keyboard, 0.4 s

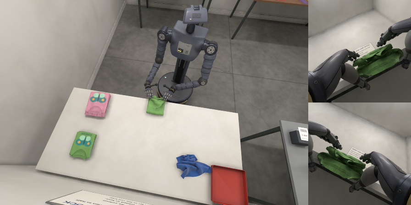R -18 1292 641, 17 21 -96, 3 -98 -21, 96, tips 15 -10 124, 21 104 125, 4 104 126, -13 104 122, -28 103 103. L 104 1293 620, -49 21 -85, 11 98 18, 96, tips 15 10 124, 21 -104 125, 3 -104 125, -13 -104 122, -28 -103 103. Base. Camera 1298, 0 91 42, 100 -1 0

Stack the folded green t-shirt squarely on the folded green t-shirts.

R> x4 thumb 0 4 1 index 0 -4 1 middle 0 -2 1 ring 0 -2 0 little 0 -1 1 L> x4 thumb 0 -4 1 index 0 4 1 middle 1 2 0 ring 1 2 0 little 0 1 1
